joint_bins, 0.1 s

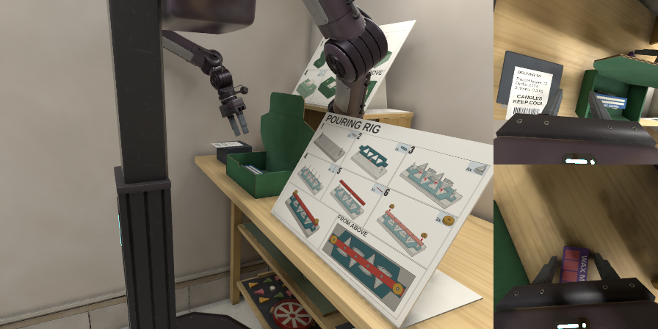R joints 39 10 -80 56 -34 -20 -140, 466 61 18, 17 40 -90, 92 -39 0, 71. L joints -53 56 17 116 -43 -18 -91, 292 336 141, 30 -26 -92, 15 -94 32, 50. Torso joints 933. Base. Camera -178 -745 357, 40 87 -28, 91 -41 3

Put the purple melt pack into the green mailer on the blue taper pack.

128 128 128 128 128 128 128 90 128 128 128 128 128 128 128 117 128 128 128 128
